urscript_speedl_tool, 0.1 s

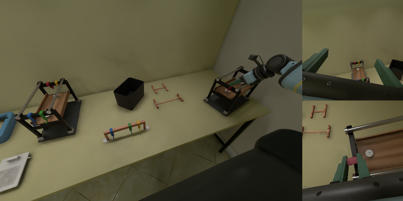R 474 409 565, -33 81 49, 83 0 55, 20. L -488 19 85, -23 7 97, 91 37 19, 110. Base. Head -20 44. Camera 638, 0 70 72, 100 0 0

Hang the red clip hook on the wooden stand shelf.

speedl(in_tool([-0.004, 0.014, 0.011, 0.00, 0.00, 0.00]), a=5) # right
rq_move(255) # right
speedl(in_tool([0.000, 0.000, 0.000, 0.00, 0.00, 0.00]), a=5) # left
rq_move(0) # left
set_base([0.000, 0.000, 0.00])
set_head([0.00, 0.00])
